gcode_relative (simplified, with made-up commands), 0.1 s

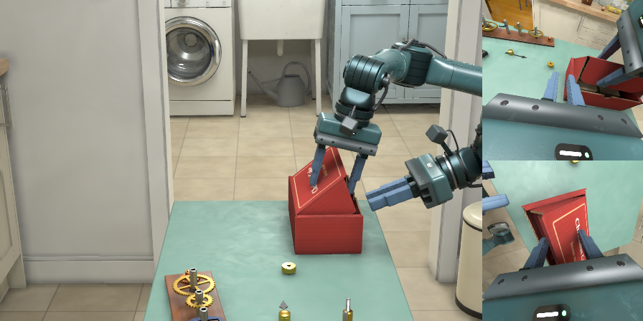R 527 -32 113, 25 1 -97, 97 1 25, 60. L 464 63 118, 93 2 -37, 2 -100 1, 18. Base. Camera 673 1271 642, 2 -94 -35, -100 -1 -1

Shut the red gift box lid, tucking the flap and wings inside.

T1 G91 G1 X-2.1 Y0.0 Z-3.4 A-0.1 B-1.8 C0.0 S59.0
T2 G91 G1 X2.5 Y9.6 Z4.5 A-0.2 B3.4 C0.2 S17.5
